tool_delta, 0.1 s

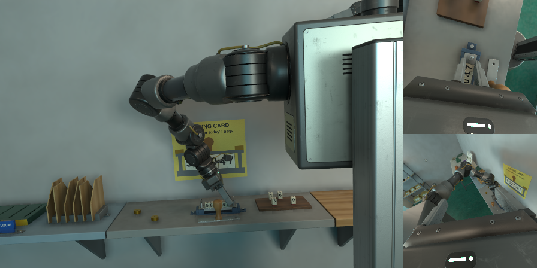R 349 -138 943, -94 29 17, 23 18 96, 110. L 72 408 1165, 50 87 -1, -2 0 -100, 19. Base. Camera 451, -1 13 99, 100 7 0

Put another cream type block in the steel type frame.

R500500500 L499500501500500500515 B500500500
